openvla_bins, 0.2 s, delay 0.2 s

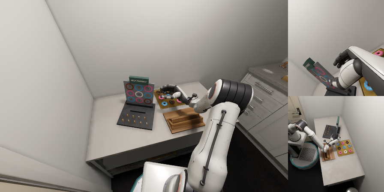R 153 -29 861, -99 5 16, 7 -77 63, 50, tips 21 31 176, 30 102 178, 6 102 178, -18 103 173, -39 106 155. Base. Head 8 45. Camera 799, 0 -71 -70

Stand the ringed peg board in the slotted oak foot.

118 132 135 129 129 130 94 128 128 128 128 128 128 128 128 128 128 128 128 128 128 128 128 128 128 128 128
